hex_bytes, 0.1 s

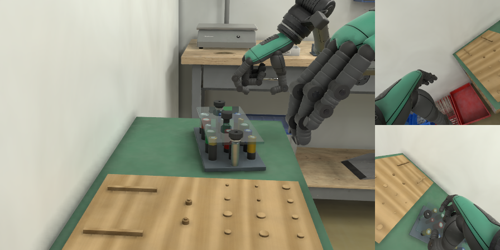R 157 233 921, -1 100 1, -100 -1 -2, 28, tips 16 17 107, 17 77 108, 6 43 74, -10 40 64, -22 39 59. L 168 133 405, 0 100 -1, 100 0 -2, 96, tips 15 12 123, 21 -106 124, 4 -106 125, -13 -107 122, -28 -104 102. Base. Camera 1227, 0 31 95, 100 -1 0

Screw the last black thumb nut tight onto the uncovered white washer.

7FD7F57F07F77F07E4B5E800800800800800800800800800800800800800800800800800800800800800000800800800800800800800800800800800800800800800800800800
